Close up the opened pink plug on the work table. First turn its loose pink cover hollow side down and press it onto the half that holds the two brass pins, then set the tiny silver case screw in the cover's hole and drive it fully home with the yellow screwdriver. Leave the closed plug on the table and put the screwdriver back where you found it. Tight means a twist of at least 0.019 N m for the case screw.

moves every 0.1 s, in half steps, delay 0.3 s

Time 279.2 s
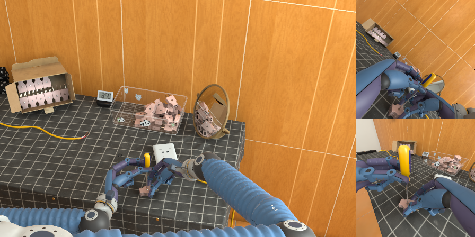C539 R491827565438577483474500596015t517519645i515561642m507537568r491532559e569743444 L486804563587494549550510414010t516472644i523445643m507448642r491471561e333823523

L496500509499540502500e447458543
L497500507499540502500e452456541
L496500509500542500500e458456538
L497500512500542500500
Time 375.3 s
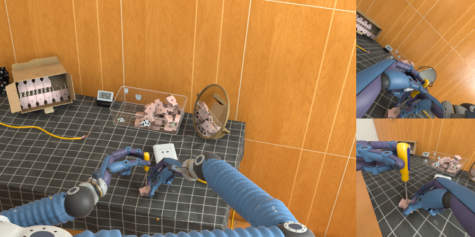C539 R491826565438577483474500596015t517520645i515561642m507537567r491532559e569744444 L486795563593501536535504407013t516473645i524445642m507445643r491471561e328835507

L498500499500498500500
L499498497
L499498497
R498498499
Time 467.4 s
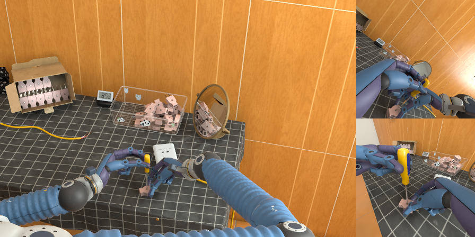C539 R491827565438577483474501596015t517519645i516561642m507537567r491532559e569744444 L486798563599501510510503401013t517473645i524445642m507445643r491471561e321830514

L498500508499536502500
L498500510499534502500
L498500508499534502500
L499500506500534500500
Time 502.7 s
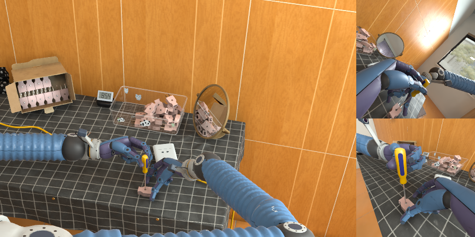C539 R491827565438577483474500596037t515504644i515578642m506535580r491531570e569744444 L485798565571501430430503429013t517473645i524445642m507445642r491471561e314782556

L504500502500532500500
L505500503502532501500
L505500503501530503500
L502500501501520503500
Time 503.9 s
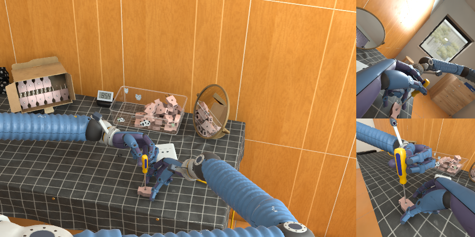C539 R491827565438577483474500596037t515504644i515578642m506535580r491531570e569744444 L486798565536502407407503464013t517473645i524445642m507445643r491471561e335769562

L495498496500490500500
L497498496
L498496499
L498494499
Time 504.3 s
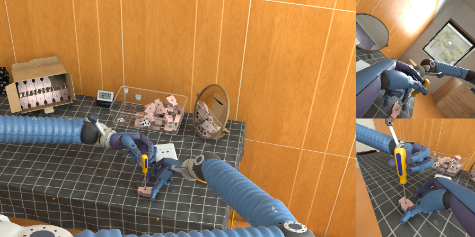C539 R491827565438577483474500596037t515504644i515578642m506535580r491531570e569744444 L485798565544501410410503456013t517473645i524445642m507445643r491471561e330770562

L496492498
L496488498
L497486496500494500500
L494488495500476500500
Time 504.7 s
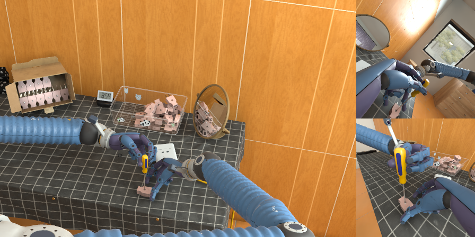C539 R491827565438577483474500596037t515504644i515578642m506535580r491531570e569744444 L486798565545501411411503455013t517473645i524445642m507446642r491471561e329771562

L489494490500454500500
L485496489500440500500
L485496484501432498500
L488498483501434498500
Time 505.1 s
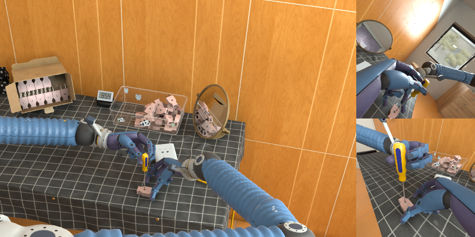C539 R491827565438577483474500596037t515504644i515578642m506535580r491531570e569744444 L485796565551502414414503449013t517473645i524445642m507446642r491471561e324771562

L490500484500438500500
L493498486498438499500e502640393
R499496497 L495496482499434497500e527642380
R499496497 L498494481500428496500e555644364
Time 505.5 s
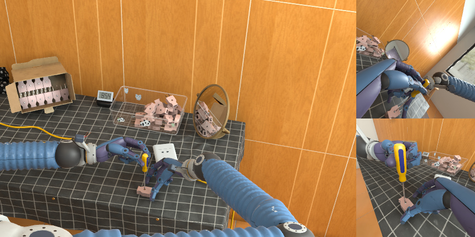C539 R491827565438577483474500596037t515504644i515578642m506535580r491531570e570744443 L485796564586502450450504414013t517473645i524445642m507446642r491471561e308791550

L499496479499424497500e587642342
L501496478499418497500e620628329
L503496479501422498500e632600341
R498498499 L506498483502432496500e626566369
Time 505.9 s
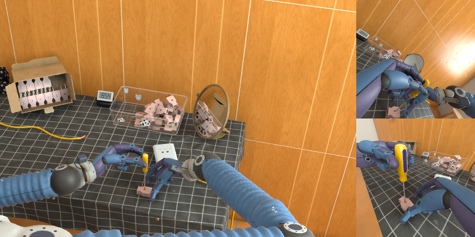C539 R491827565438577483474500596037t515504644i515578642m506535580r491531570e570744443 L485796563600502495495504400013t517473645i524445642m507446642r491471561e311819528

L505498489500454496500e590534416
L503498495499478497500
hold
R496496500 L498500499
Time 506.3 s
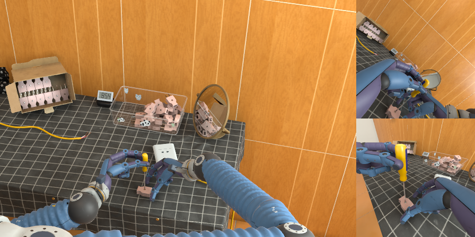C539 R491827565438577483474500596037t515504644i515578642m506535580r491531570e569744444 L485797563590501544544504410013t517473645i524445642m507446642r491471561e333839497

hold
hold
R501496498
hold
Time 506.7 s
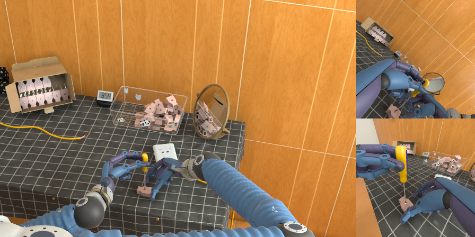C539 R491827565438577483474500596037t515504644i515578642m506535580r491531570e569744444 L485797563587501548548503413013t517473645i524445642m507446642r491471561e338841492

L498496499
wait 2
L498494499
L496494500
hold
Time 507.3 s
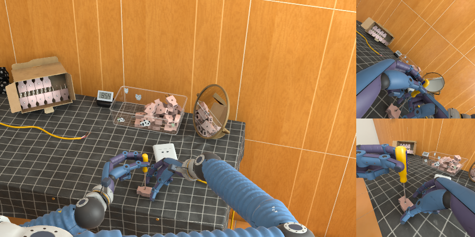C539 R491827565438577483474500596037t515504644i515578642m506535580r491531570e569744444 L485797563587501548548503413013t517473645i524445642m507446642r491471561e339841492

L496498498
hold
hold
hold
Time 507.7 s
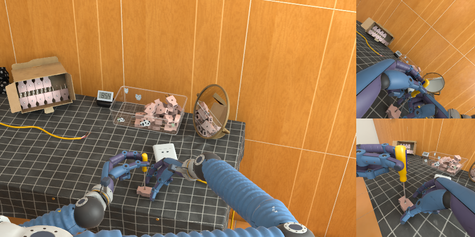C539 R491827565438577483474500596037t515504644i515578642m506535580r491531570e569744444 L484797563587501548548503413013t517473645i524445642m507446642r491471561e338841492

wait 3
L498498499
hold
L498500499
L498500499
L498500499
hold
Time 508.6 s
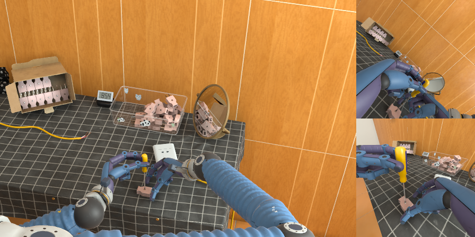C539 R491827565438577483474500596037t515504644i515578642m506535580r491531570e569744444 L484797563587501548548503413013t517473645i524445642m507446642r491471561e338841492

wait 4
L497498501500510500500
L496500505500520500500
L493498506500526500500e452482546
L494498504500528500500e449478551
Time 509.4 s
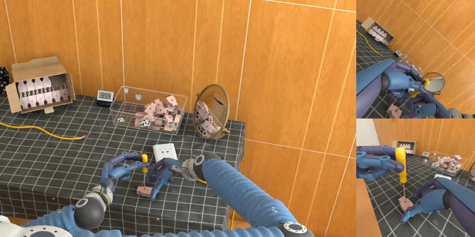C539 R491827565438577483474500596037t515504644i515578642m506535580r491531570e569744444 L484798563587501548548503413013t517473645i524445642m507446642r491471561e338841492

R498496499 L494498504500528500500
L495498506500528500500
L496498505500528500500e457470553
L496498505500526500500
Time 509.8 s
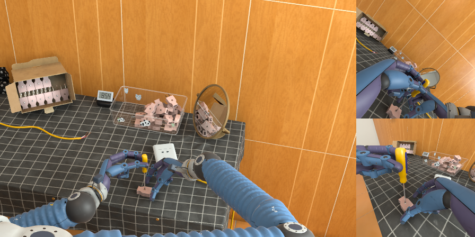C539 R491827565438577483474500596037t515504644i515578642m506535580r491531570e569744444 L484798563594501534534503406013t517473645i524445642m507446642r491471561e330838500

L496498503502516501500
hold
hold
hold
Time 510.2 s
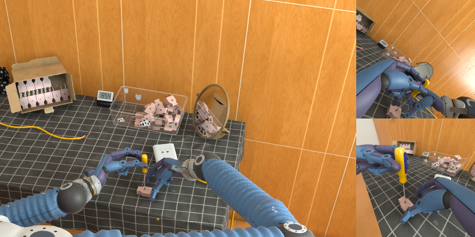C539 R491827565438577483474500596037t515504644i515578642m506535580r491531570e569744444 L484798563599501515515503401013t517473645i524445642m507445642r491471561e321833510

L498500504500512500500e490492513
L497502505500526500500e477482525
L497500507499530502500
L497500505499530502500
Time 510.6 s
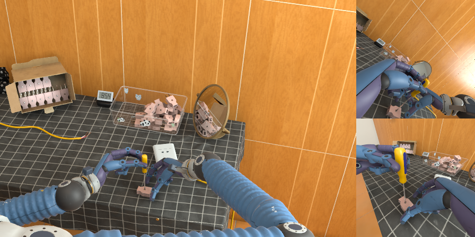C539 R491827565438577483474500596037t515504644i515578642m506535580r491531570e569744444 L484798563599501513513504401013t517473645i524445642m507446642r491471561e319832511

L499500506500530500500
L499500506500532500500
L499500506499532502500
L497500507499528502500
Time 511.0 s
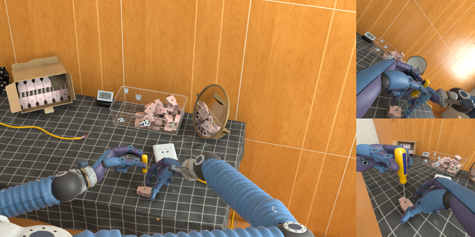C539 R491827565438577483474500596037t515504644i515578642m506535580r491531570e569744444 L484798563600501494494503400013t517473645i524445642m507445642r491471561e314826519

L496500503500518500500
hold
hold
L498500499
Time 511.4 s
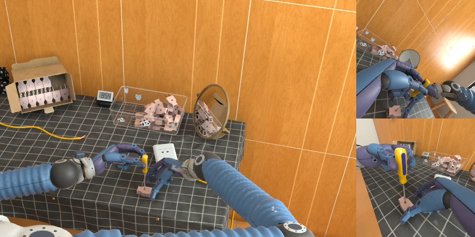C539 R491827565438577483474500596037t515504644i515578642m506535580r491531570e569744444 L484798564596501473473503404013t517473645i524445642m507445642r491471561e308814532

hold
hold
hold
L500500500499512502500
